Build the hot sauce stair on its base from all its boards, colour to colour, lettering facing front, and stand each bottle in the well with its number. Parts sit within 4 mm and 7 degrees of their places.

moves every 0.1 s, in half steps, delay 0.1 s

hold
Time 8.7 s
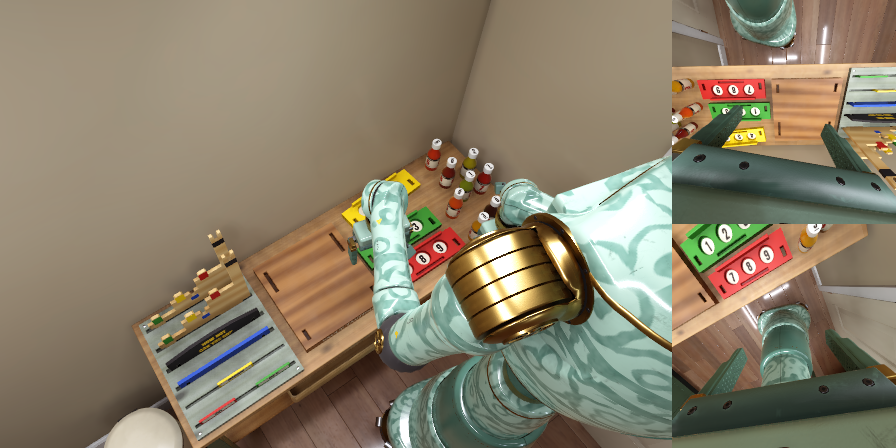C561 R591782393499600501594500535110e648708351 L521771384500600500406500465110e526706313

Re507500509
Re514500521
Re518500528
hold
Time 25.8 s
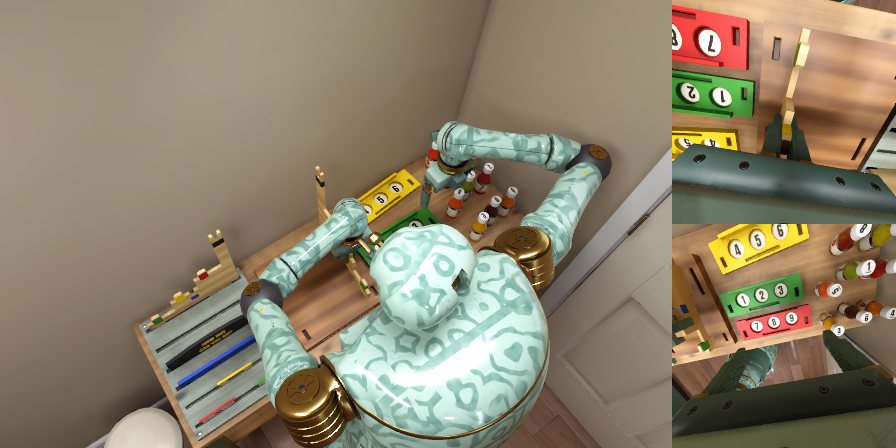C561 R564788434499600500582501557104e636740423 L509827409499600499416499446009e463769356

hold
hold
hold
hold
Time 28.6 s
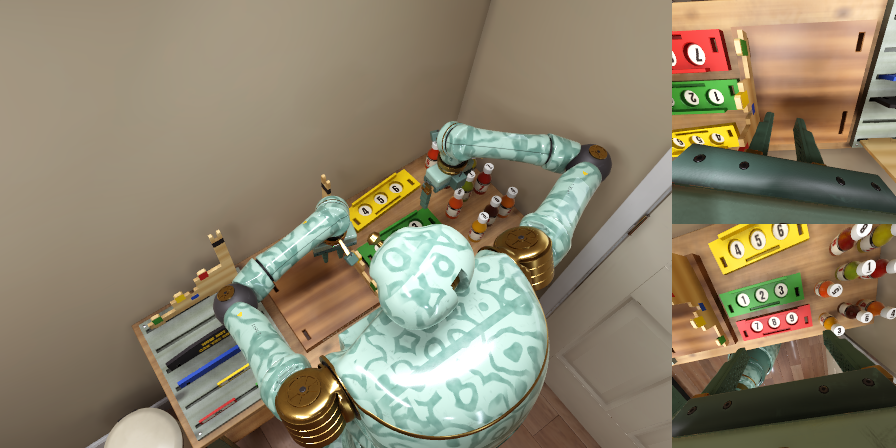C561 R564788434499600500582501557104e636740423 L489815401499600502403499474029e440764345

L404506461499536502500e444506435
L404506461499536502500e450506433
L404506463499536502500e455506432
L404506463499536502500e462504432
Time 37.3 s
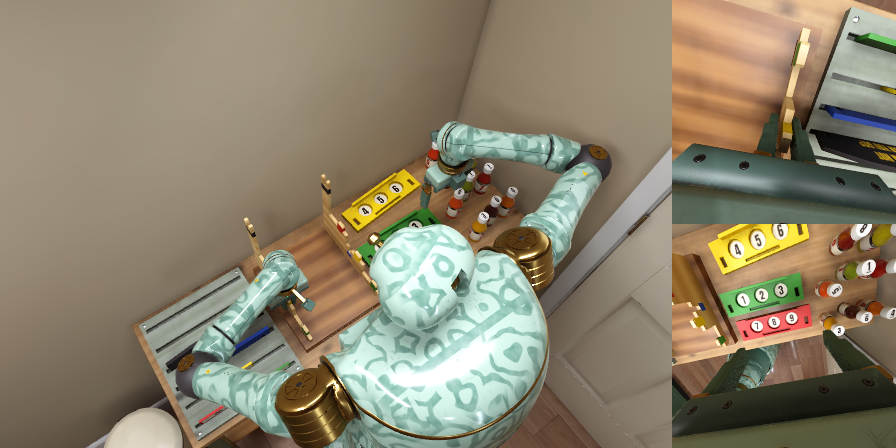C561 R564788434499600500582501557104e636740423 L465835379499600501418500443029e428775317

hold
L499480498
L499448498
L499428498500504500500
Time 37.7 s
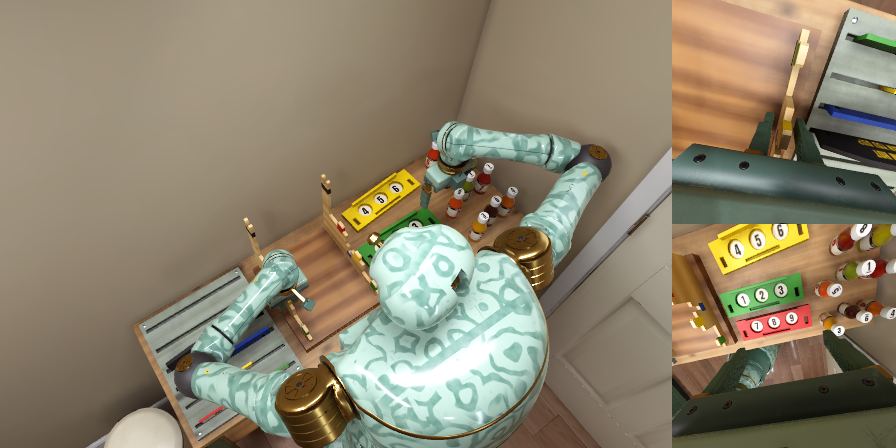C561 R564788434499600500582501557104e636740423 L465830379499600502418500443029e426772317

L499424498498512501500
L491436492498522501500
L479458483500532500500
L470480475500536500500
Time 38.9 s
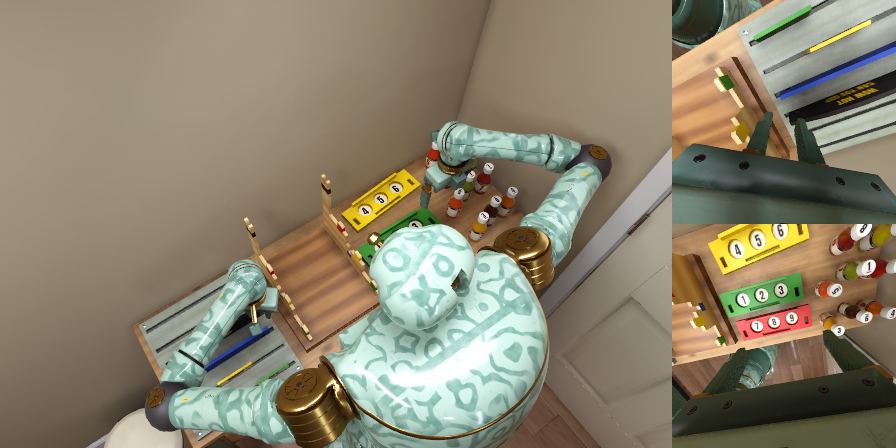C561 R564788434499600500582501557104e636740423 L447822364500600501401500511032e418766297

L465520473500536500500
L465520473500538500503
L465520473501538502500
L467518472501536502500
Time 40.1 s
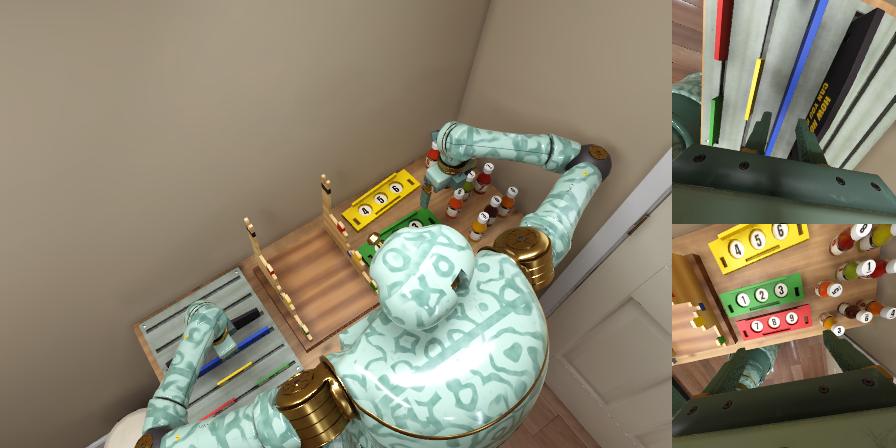C561 R564788434499600500582501557104e636740423 L425835347501600501440500580035e418762277

hold
L499502498
hold
hold
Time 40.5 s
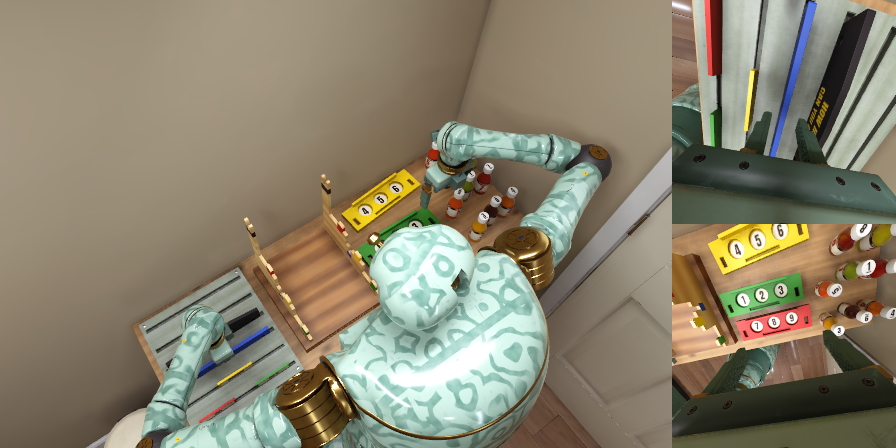C561 R564788434499600500582501557104e636740423 L424836346500600501443499582035e418762276

hold
L499522498
L499546498498500501500
L500552500
L500542500
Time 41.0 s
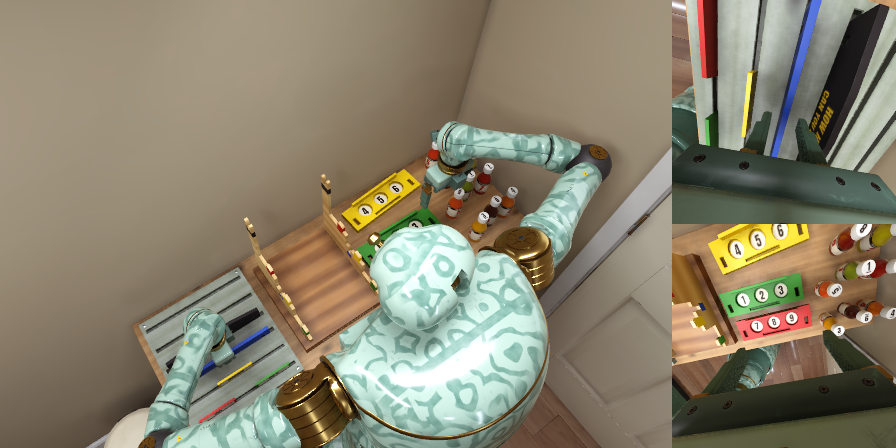C561 R564788434499600500582501557104e636740423 L424843346500600500443500582035e420766278

L502524499
hold
hold
L500498500500500500465
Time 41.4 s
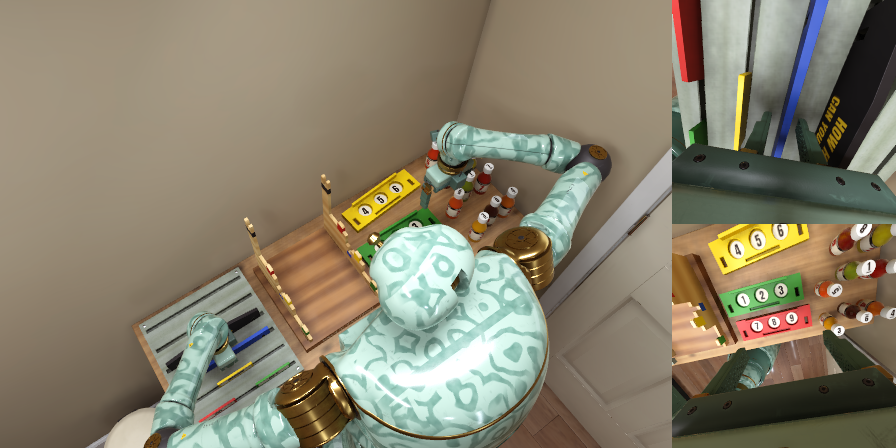C561 R564788434499600500582501557104e636740423 L424848346500600500443500582035e420767278

hold
hold
hold
R498504499 L500494500
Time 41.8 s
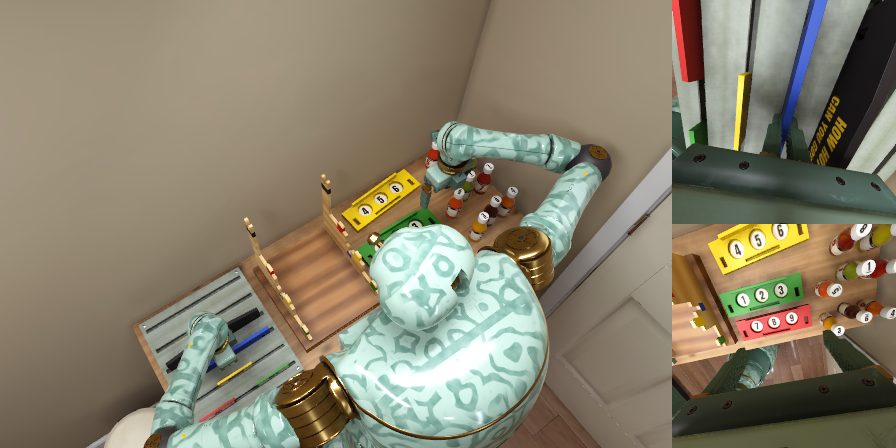C561 R564788434499600500582501557104e636740423 L424848346500600500443500582008e420767278

R488528501 L500474500
R476554505 L500448500
R469574507 L502422501
R464584506502500499500 L508404506
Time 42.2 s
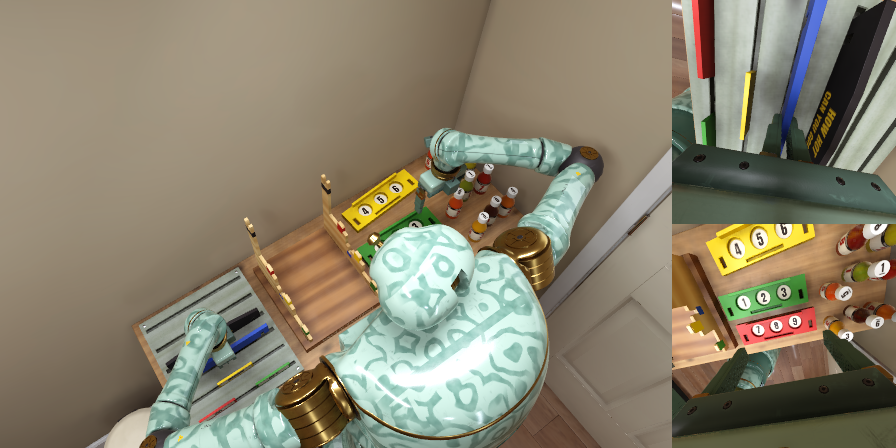C561 R560799435499600500582501557104e632745425 L425837346500600500443500582008e418762277

R462588507 L520404519
R460590507 L537412533
R460590507 L554430549
R462588507 L567448560
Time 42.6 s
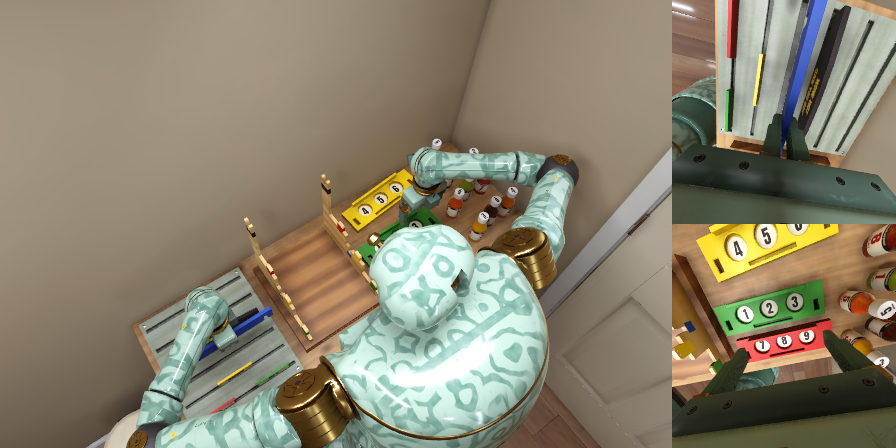C561 R551818437500600500582500557104e623757427 L432818353500600500443500582008e416758283

R464588506502498499500 L576466568
R466582506 L576478570
R474570505 L577486572
R485556504 L579490573
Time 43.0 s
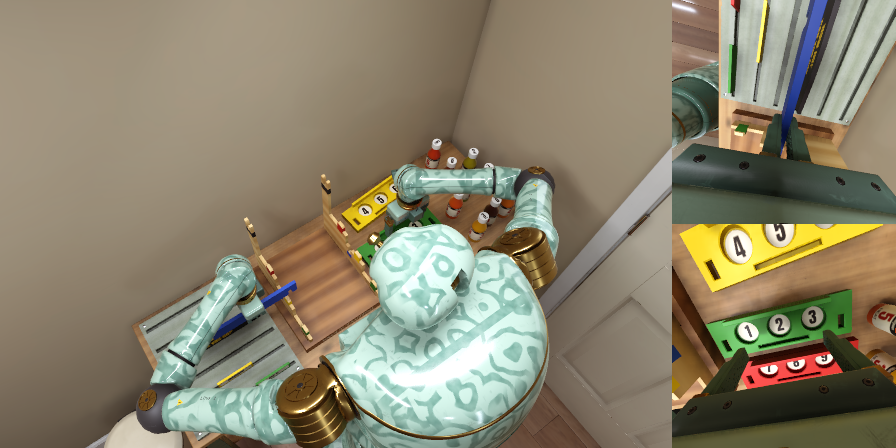C561 R544836438500600500582500557104e614768426 L449813368500600500443500582008e417762304

R494532502 L579494571e532518597
L579500571
R499500498 L579506571
L577510572
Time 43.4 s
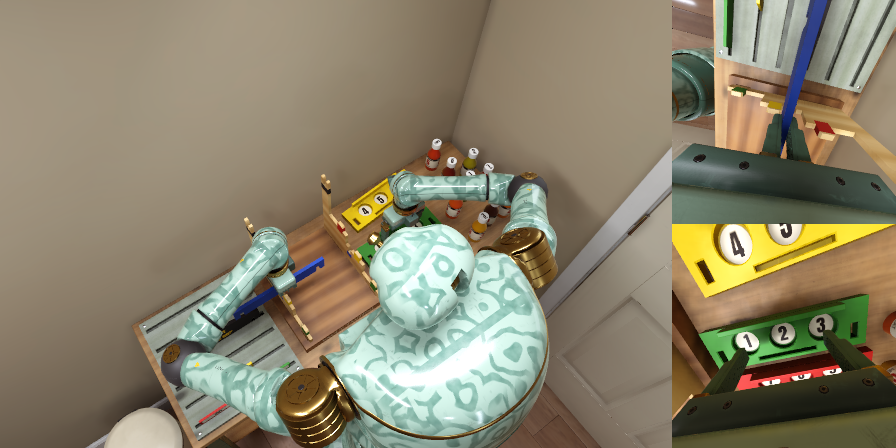C561 R543840438500600501582500557104e613770425 L466813384500600499443501582008e425764325

L574514570
L569518566
L557524552e556524549
L540528536
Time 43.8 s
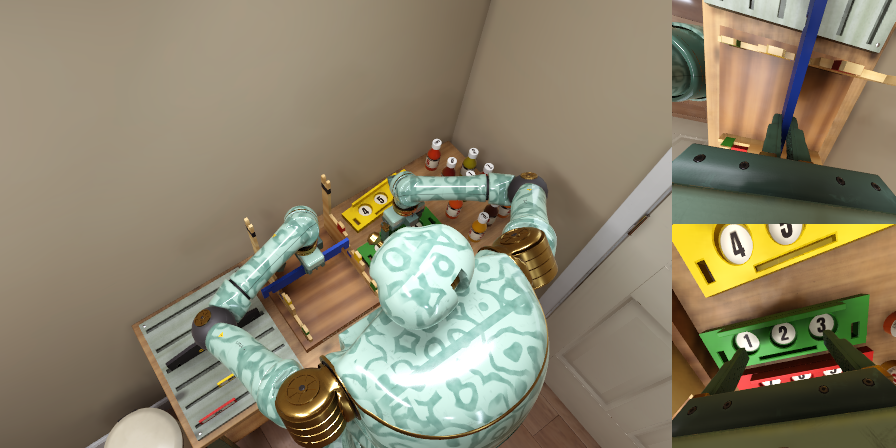C561 R543841438500600501582500557104e613770425 L481817399500600499443501582008e438767341

L520520519
R500498500
hold
hold
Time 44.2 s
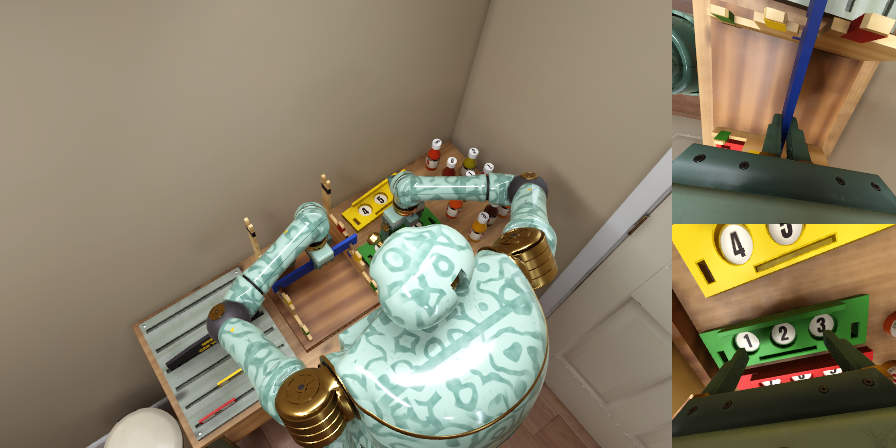C561 R543840438500600501582500557104e613770425 L483820401500600500443500582008e441770342

hold
L504510499
L506518498499502498500
L504520499
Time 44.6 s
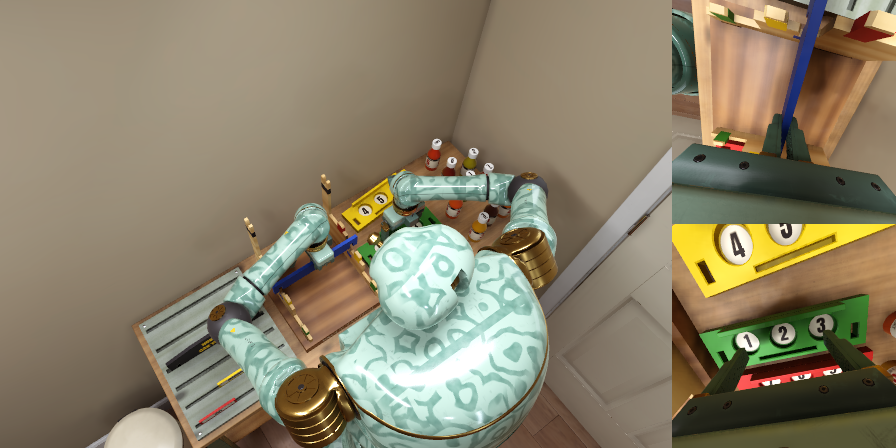C561 R543840438500600501582500557104e613770425 L484822401501600500443501582008e442771342

L500520500
L500524500
L500528500
L500532500
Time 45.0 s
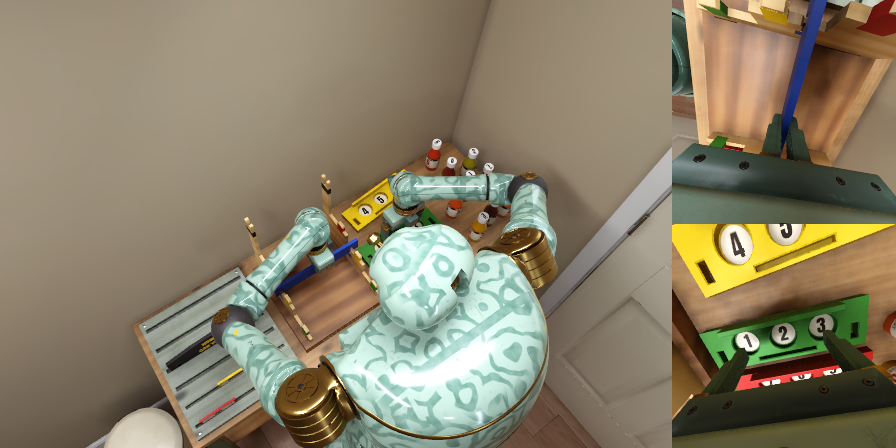C561 R543840438500600501582500557104e613770425 L484828401501600499444501583008e444774341

L501532498
L499530498
L500530500502500499500
L500518500
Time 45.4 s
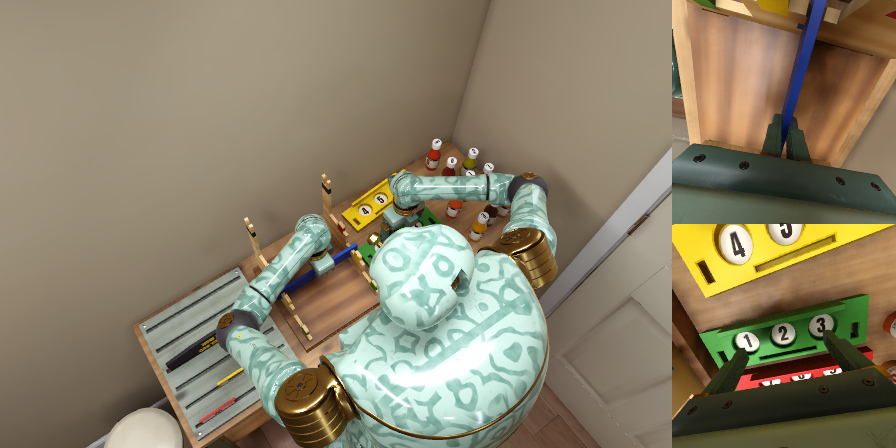C561 R543840438500600501582500557104e613770425 L484835401501600500443501582008e446777340

hold
hold
R500524500
R500546500499500502500
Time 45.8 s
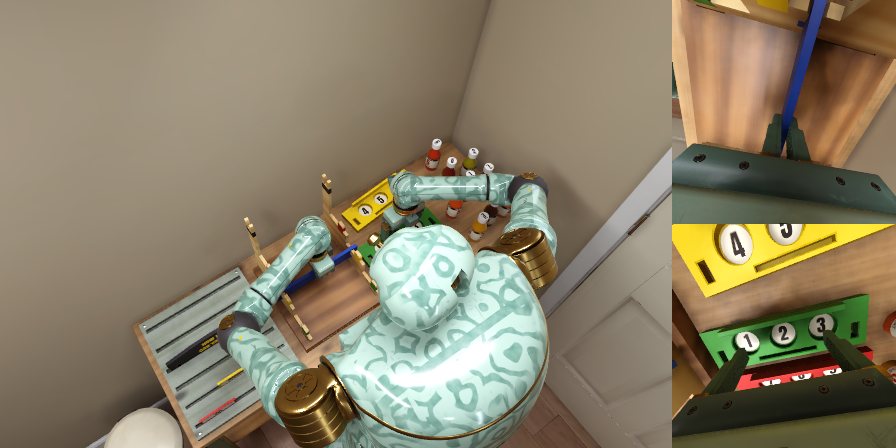C561 R543842438500600501582500557104e612771424 L484835401501600500443500582008e446778339

R500548500
R500540500
R500522500
R499506498
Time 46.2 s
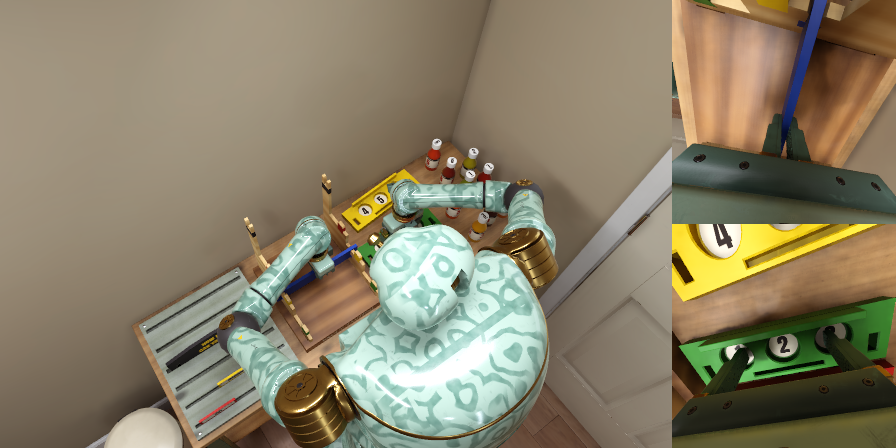C561 R543851438499600500582501557104e611775422 L484835401501600500443500582008e446778339

R500500500500500500460 L501504498500500500521
R500500500500500500460
R498500499500500500460
R499500498500500500490
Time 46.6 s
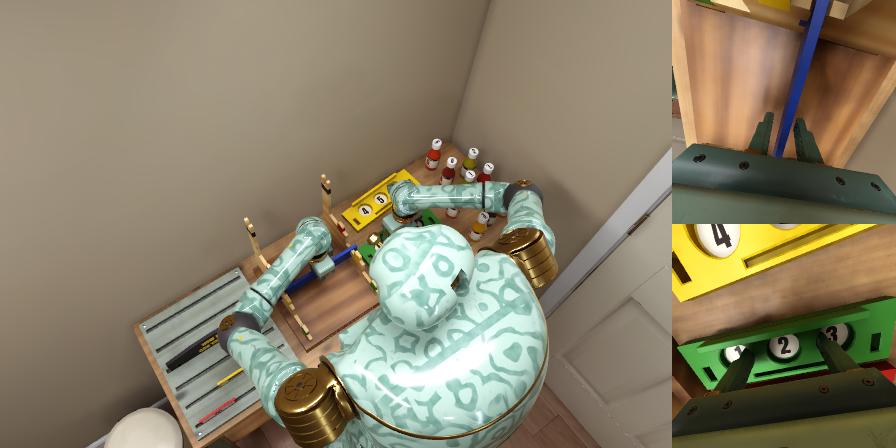C561 R543851438499600500582501557084e611775422 L484836401501600500443500582029e446778339

R499496498500500500490 L500494500
R500474500500500500490 L498466501
R500446500 L498436492
R500418500 L492438459
R499400498 L487458425
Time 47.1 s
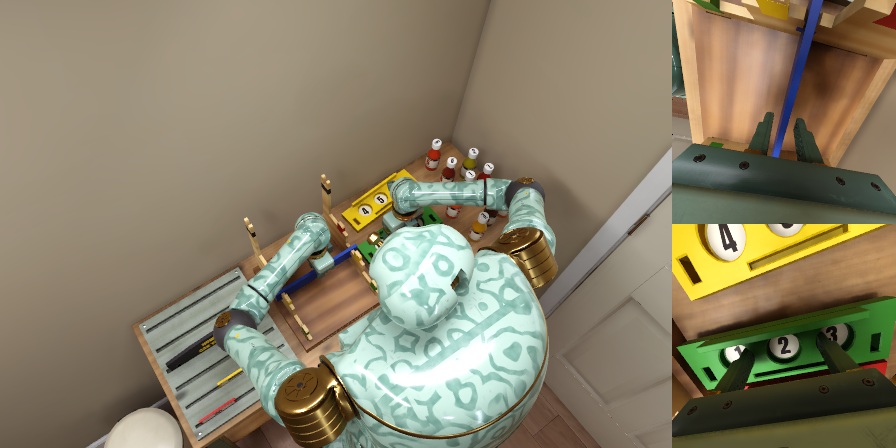C561 R543843438499600500582501557084e613770425 L484827400501600501443500582029e440773338

R493394491 L483480403e449496438
R488396481 L480498395e454506426
R479416456 L478510394
R466438431 L474516395
